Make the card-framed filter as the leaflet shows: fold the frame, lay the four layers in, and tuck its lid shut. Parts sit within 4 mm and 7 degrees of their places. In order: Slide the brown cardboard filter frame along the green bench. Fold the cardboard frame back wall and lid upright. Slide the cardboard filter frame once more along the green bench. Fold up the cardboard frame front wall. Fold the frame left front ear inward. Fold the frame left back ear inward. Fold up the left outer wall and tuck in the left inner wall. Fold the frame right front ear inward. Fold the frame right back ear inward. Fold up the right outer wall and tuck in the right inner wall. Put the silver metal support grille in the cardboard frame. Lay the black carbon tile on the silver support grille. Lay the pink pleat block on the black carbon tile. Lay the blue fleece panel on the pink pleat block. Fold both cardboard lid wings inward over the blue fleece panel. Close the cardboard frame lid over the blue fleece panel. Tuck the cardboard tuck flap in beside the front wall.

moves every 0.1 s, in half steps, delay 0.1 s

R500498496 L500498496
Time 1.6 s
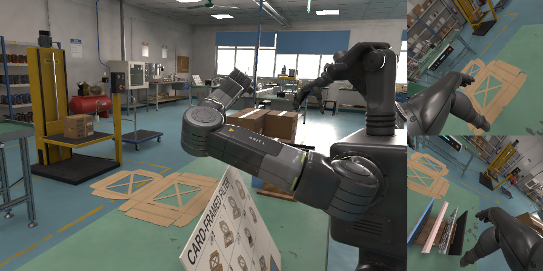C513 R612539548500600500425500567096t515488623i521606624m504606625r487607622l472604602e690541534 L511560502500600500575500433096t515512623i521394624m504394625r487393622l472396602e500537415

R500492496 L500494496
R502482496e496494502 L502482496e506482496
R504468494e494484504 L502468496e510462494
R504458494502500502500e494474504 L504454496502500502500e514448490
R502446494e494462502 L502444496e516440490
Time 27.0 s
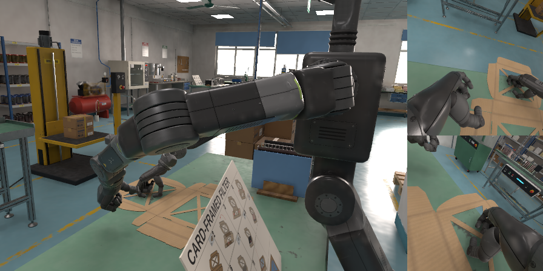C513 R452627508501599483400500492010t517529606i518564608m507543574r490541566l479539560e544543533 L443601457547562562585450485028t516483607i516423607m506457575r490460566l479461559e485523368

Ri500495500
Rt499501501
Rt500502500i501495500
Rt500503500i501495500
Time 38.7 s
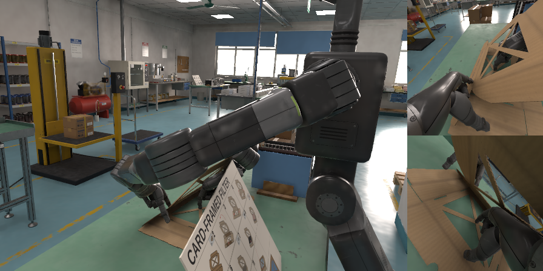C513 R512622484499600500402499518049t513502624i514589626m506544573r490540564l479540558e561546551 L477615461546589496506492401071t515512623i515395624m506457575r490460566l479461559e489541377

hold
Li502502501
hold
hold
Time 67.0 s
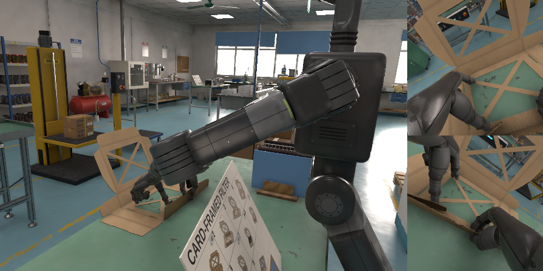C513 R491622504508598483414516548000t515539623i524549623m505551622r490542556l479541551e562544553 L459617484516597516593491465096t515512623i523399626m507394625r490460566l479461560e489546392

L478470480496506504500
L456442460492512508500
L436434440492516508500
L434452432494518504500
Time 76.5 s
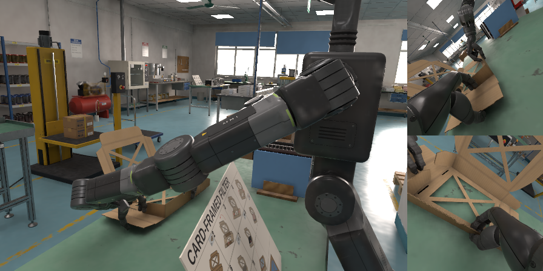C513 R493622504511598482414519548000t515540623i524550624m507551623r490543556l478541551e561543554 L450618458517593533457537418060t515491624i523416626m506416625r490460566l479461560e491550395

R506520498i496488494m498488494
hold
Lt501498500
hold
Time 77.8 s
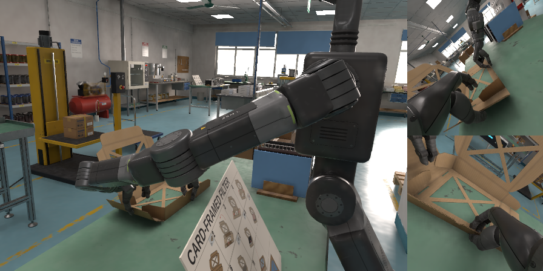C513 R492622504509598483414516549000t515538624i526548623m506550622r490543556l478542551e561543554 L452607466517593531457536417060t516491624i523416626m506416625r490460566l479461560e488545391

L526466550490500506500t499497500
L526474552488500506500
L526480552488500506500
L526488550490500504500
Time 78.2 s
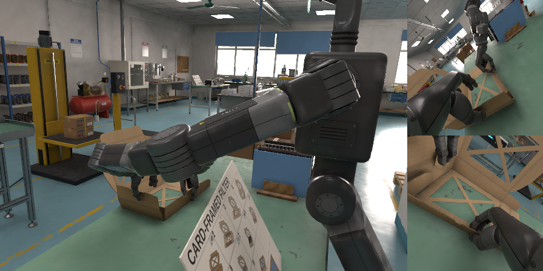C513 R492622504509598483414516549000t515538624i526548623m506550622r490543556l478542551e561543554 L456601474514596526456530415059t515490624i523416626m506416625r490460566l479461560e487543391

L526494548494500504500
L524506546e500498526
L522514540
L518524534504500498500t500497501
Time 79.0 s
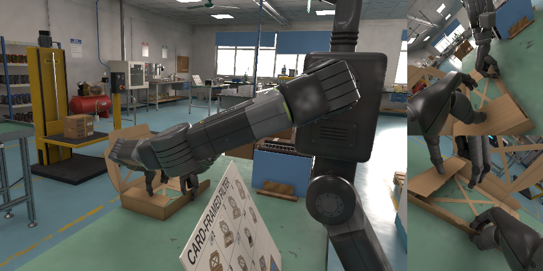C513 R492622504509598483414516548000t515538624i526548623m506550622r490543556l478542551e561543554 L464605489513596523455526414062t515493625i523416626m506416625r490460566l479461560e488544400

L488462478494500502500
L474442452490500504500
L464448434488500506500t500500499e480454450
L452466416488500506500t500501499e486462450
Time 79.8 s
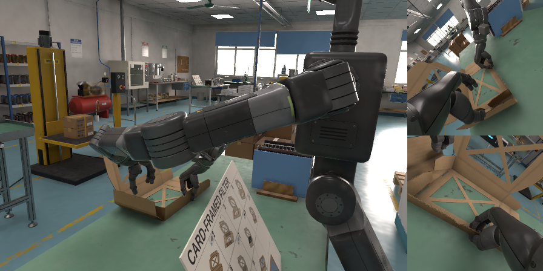C513 R492622504509598483414516548000t515538624i526548623m506550622r490543556l478542551e561543554 L451597466507599512454514412059t515490624i523416626m506416625r490460566l479461560e484535386

L448508408490500506500
L466506438492500504500
L486502474
hold
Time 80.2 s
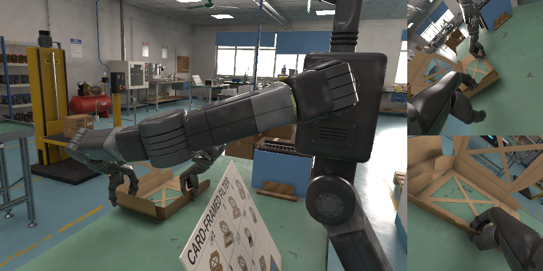C513 R492622504509598483414516549000t515538624i526548623m506550622r490543556l478542551e561543554 L442598451504600507454508412059t515490625i523416626m506416625r490460566l479461560e484533382

hold
hold
hold
L500534504
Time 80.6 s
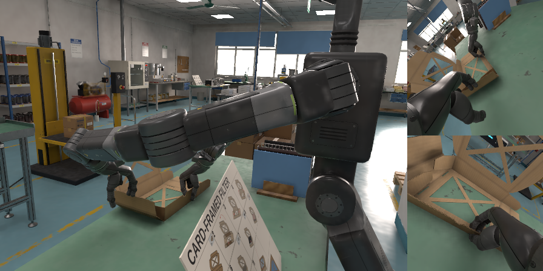C513 R492622504509598483414516548000t515538624i526548623m506550622r490543556l478542551e561543554 L442598450504600506453507412059t515490625i523416626m506416625r490460566l479461560e484533383

L502564512
L510560526
L518524540500500502500
L526496548
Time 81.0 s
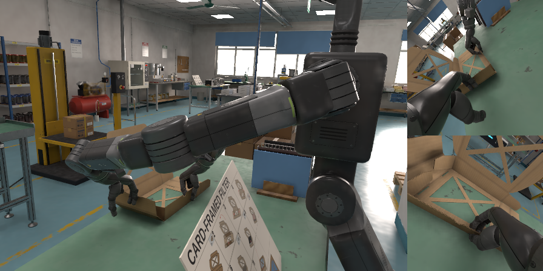C513 R492622504509598483414516548000t515538624i526548623m506550622r490543556l478542551e561543554 L443607454504600506453507412059t515490625i523416626m506416625r490460566l479461560e485538388

L530488552
L530488554e496492514
L530496556
L530508556
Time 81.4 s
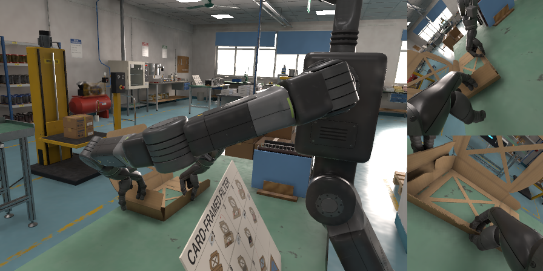C513 R492622504509598483414516548000t515538624i526548623m506550622r490543556l478542551e561543554 L449606463503600506453507412059t515490625i523416626m506416625r490460566l479461560e485537391

L528518552t500497500i500502500m500502500
L522524540t500495500i500505500m500505500
L516524528498500500500i500504500
L510522518496500502500t500496500m500504500
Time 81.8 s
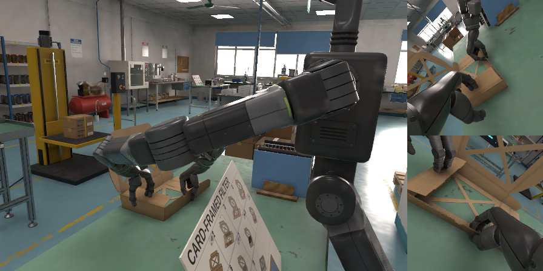C513 R492622504509598483414516548000t515538624i526548623m506550622r490543556l478542551e561543554 L453609472503600506453507412053t515488625i523421625m506419625r490460566l479461560e485539395

L508520512t501494499i500503500r500500499l500500499
L506518508496500504500t501481497i500509499m500508499r500500497l500500498
L506520506498500506500t503469492i499516497m500514497l501500497
L504522502500500512500t502471491i499516496m499515496r500500497
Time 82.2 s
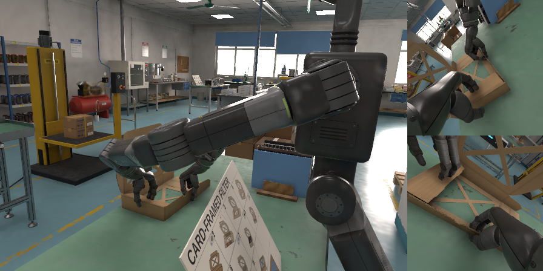C513 R492622504509598483414516548000t515538624i526549623m506550622r490543556l478542551e561543554 L455612476502600504453505412031t516474623i523428625m506427624r490460564l478461558e486541398

L504528496502500518500t499509502i500499501m500498502r500500502l500500502
L504534496502500522500t499511503i500498502m500492504r500500502l500500502
L504542496502500522500t499512502i500497502m501489504
L500548490500500520500m500496501r500500501l500500501e504510478
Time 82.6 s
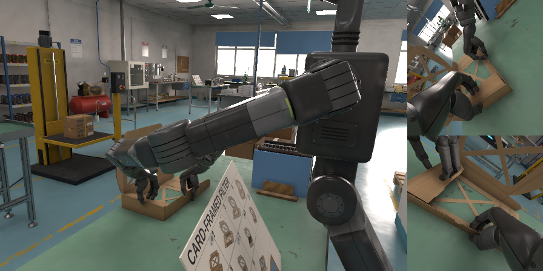C513 R492622504508598483414516549000t516539624i526549623m506550622r490543556l478542551e561543553 L456612477492599508453503412032t515478624i524433623m506428626r490460565l479461559e486541393

L496554486500500518500t500501500i500491503m500500499e506512482
L494560482500498516500t500498500i501488504m500502499
L492566482498498516500t500495500i501492505m500504500
L490566480t500493500i501495504m500505500
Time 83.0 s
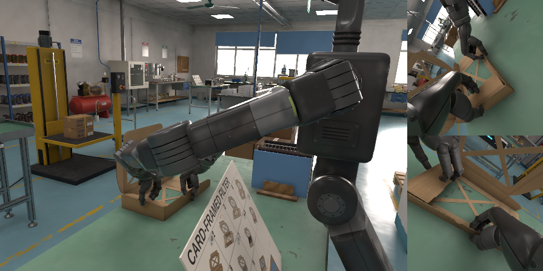C513 R493622504508598483414516549000t516539624i526549623m506550623r490543556l478542551e561543553 L457612478483597514453504412034t515480625i523436622m506427625r490460566l479461560e486541389

R494502502500500498500 L492504502500500498500t500498500i501496504m500505500
Lm500505500
R494504502500500500500 L494506504498500498500i501498502m500505500
Li500503500m500505500
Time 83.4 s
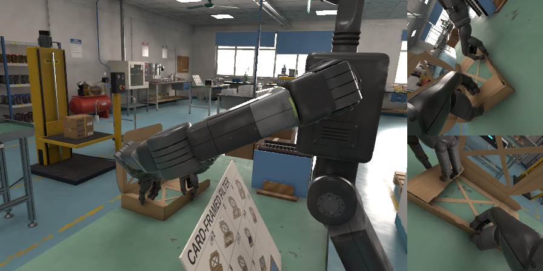C513 R492622504509598483414516549000t516539624i526549623m506550623r490543556l478542551e561543553 L456612478484598515453506412032t515481625i524434625m506434625r490460566l479461560e487542388

Lm500505500
L502508496m500505500
R502510498 L502510496494500504500i500504500m500505500
R502514498 L500512496490500506500m500505500
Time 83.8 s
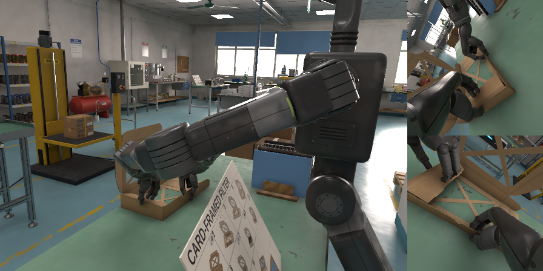C513 R492622504508598483414516549000t516539624i526549623m506550623r490543556l478542551e561543553 L456612479483597515453505412029t515481625i523435625m506439625r490460566l479461560e487541389

L500514496488500506500m500505500
R502514500 L500516496488500506500i500504500m500506499
L500520494486500506500i500504500m500506499
L498522492486500508500i501504500
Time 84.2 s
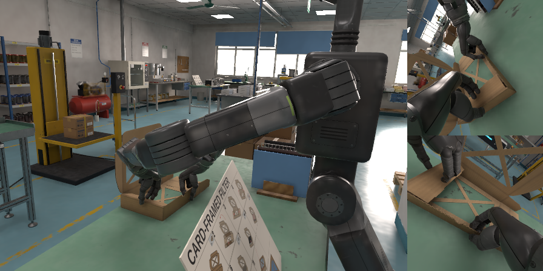C513 R491622504508598483414515549000t516539624i526549623m506550622r490543556l478542551e561543553 L456611479480597509453499412028t515484625i523438625m506444626r490460566l479461560e485539391

L498526490486500508500i501504500
L496528490484500506500i500504500
L496532490484500506500i500505500m500502500e496490520
L496534488484502508500i500505500e496492520
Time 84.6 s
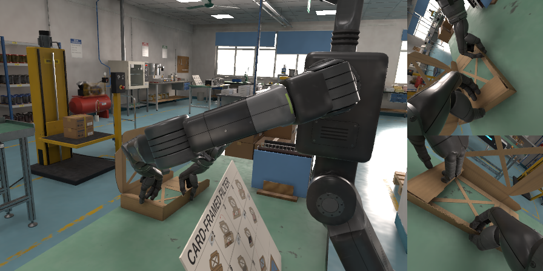C513 R491622504508598483414515549000t516539624i526549623m506550623r490543556l478542551e561543553 L457611480476597504454493412026t515485625i524439625m506449625r490460566l479461560e485538392

L494536486484502508500
L494538484482500508500i500505500
L492542482482500508500i500505500
L492544480482500508500i500505500
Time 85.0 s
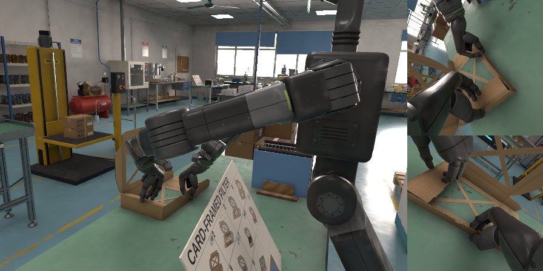C513 R492622504508598483414515548000t516539624i526549623m506550623r490543556l478542551e561543553 L457611481473596498454485413025t514487625i523443625m506450625r490460566l479461560e484535396

Li500505500
R494502500500500500500 L494502498502500498500t501482498i500503499m500503499r500500499l500500499
Lr500499498l500500498
hold
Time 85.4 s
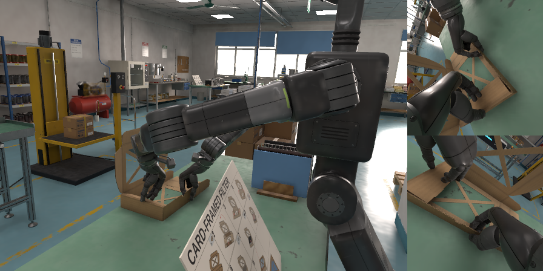C513 R492622504508598483414515548000t516539624i526549623m506550623r490543556l478542551e561543553 L457611481471596494454481413023t514486625i523446626m506451625r490460566l478461560e483533398

R498502498 Lt502487498i500503499r500499498
Lm500502499
Ll501499499
Rm499488493
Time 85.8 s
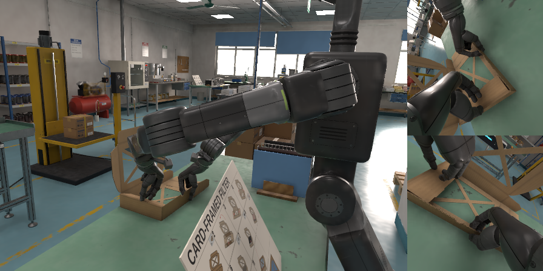C513 R491622504508598484414515549000t516539624i526549623m506550623r490543556l478542551e561543553 L456611481471596495454482413012t513479624i523450624m506454624r490459563l478461558e483534397

R500508498 L500502498494502498500t502492499i500495501m500494502
R500516498 L498498494488502496500t502499500i501486502m500480503r500501502l500500501
L494494492484502496500t502505500i502479502m500474502r500500502l500500502
R502516498 L492492490484500496500t502507500i501481501m500481500
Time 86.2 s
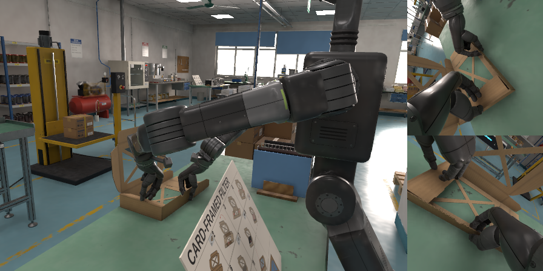C513 R491622504507598483414514548000t516538624i526549623m505549622r490543556l478542551e561544553 L456611480473596491453478414021t514478624i524442626m507442626r490460564l479460558e483533400

R502516500500500498500 L490492490490500496500i500482499m500486500r500500501
L494496492498500494500i499485498l500501501
L494498494502498494500i498488498m500495500
L496500494502498492500i499494499
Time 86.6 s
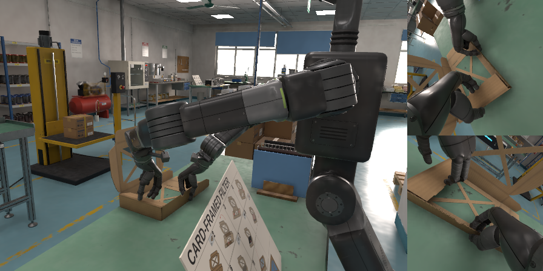C513 R491622504507598483414514548000t516538624i526549623m505549622r490543556l478542551e561544553 L455610479476596486453476415047t515484624i524419625m507424626r490459566l479461559e483532401

L496500496502498492500t500499500i500503501
L496500496502500492500i501506501
L496500496502500494500i501506501
L496500494502500494500
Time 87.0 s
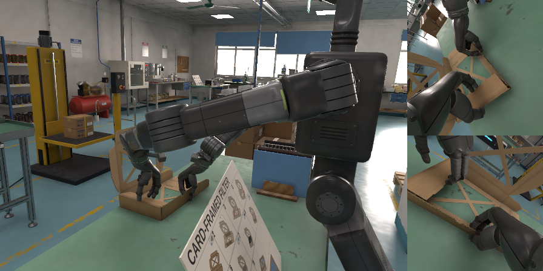C513 R491622504507598483414514548000t516538624i526549623m505549622r490543556l478542551e561544553 L455610478481597487452479415047t515484624i524421625m507422625r490460566l479461560e484533401

L496500494502498494500
L496500494502498492500i500503500
L496502494506498490500
L496506494510500488500m499501500
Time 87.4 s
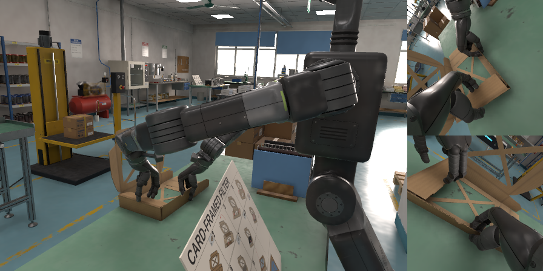C513 R491622504507598483414514548000t516538624i526549623m505549622r490543556l478542551e561544553 L454610477485598489452483414047t515483624i524421625m507422625r490460566l479461560e484535401

L496508494514500486500i499503500
L496508496514500486500i499504500
L496506496510500490500
hold
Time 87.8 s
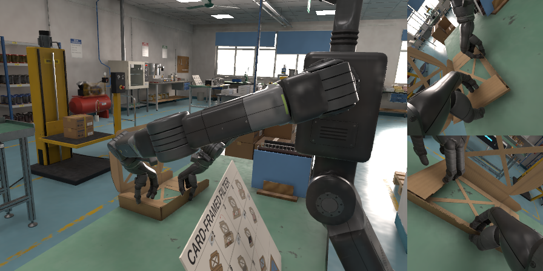C513 R491622504507598483414514548000t516538624i526549623m505549622r490543556l478542551e561544553 L454611477494600498451495413046t515483624i523422626m506423625r490460566l479461560e485538400

Lm501500500
Lm501499500
Li500504499
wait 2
L498502498504500498500
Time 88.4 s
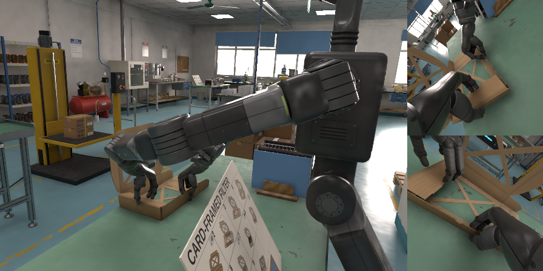C513 R491622504507598483414514548000t516538624i526549623m505549622r490543556l478542551e561544553 L454611477495600499451496413046t515483624i524422625m506423625r490460566l479461560e485539400

L496504496512498494500
L492506494518498488500
L492508494522498488500m500499501
L494508498518500490500t500495500i500499500m500504500
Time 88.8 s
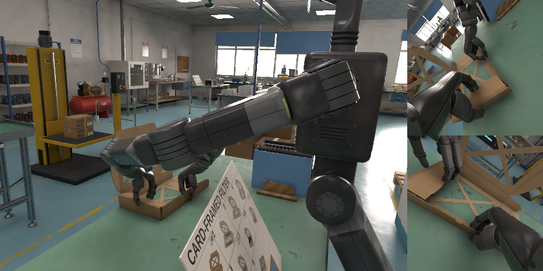C513 R491622504507598483414514548000t516538624i526549623m505549622r490543556l478542551e561544553 L453612476500600507452506412045t515483624i524424625m507422625r490460566l479461560e486541399

L498504500510500494500m500505500
L500502504m500505500
Lt500494499i500505500m500504499l500500499
L502500504t501483496i499511499m499508497r500500497l500500498
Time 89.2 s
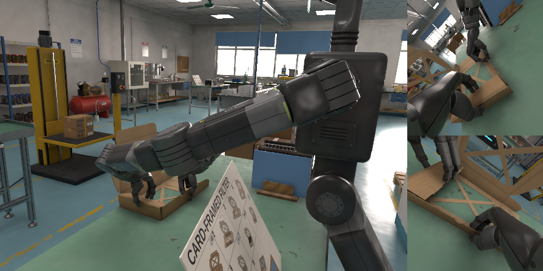C513 R490622504507598483414514548000t516538624i526549623m505549622r490543556l478542551e561544553 L453613477504599514452514413040t515479624i524424625m507425625r490460566l479461559e488544400

L502500504t502473492i499515497m499513495l501500497
L502502504500500502500t502480494i499509498m499509497r500500497l501499497
L504504506498500504500t501487497i500506499m500505500r500500497
R504516498 L506504508496500506500t501495499i500501501m500499502l501499498
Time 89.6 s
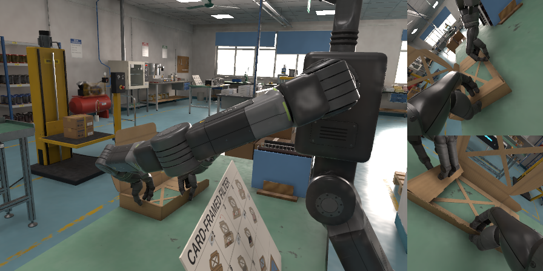C513 R490622504507598484414514548000t516538624i526548623m505549622r490543556l478542551e561544553 L453613477502599513453512413017t515468622i523436623m506437622r491460562l479460556e488544399

L508506508496500508500t501498500i500498501m500497502r499500497l500500498e496492496
L506510506496500508500t501500500i500496501m500496502l500500498
L506512506496500508500t501501501i501496501m500496502r500499497l500500498
L506514504494500510500t501502501i501497501m500497501r500499499l500499499
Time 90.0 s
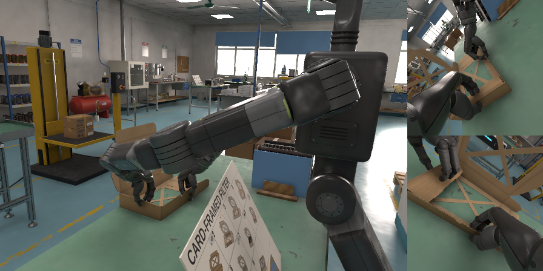C513 R490622504507598484414514548000t516538624i526549623m505549622r490543556l478542551e561544553 L453614477497599510453507412024t515472623i523433625m506433624r490459559l479460553e487542398

L506514502496500512500t501502501i500497501r500499500l500499500
L504512500498500512500m500498500r500500502l500500502
L502512498498500512500r500500503
L500508498498500510500t500500499r500500503l501501503
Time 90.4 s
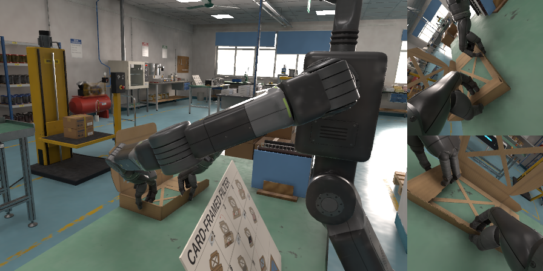C513 R490622504507598484414514548000t516538624i526549623m505549622r490543556l478542551e561544553 L454617478489599508452502412030t516475624i523430625m506430625r490459560l478460555e487542396

L500506498t499501500r500500503
hold
Lt499504501i501498500m500498501r500501503l500501503
Lt500503500r500501503
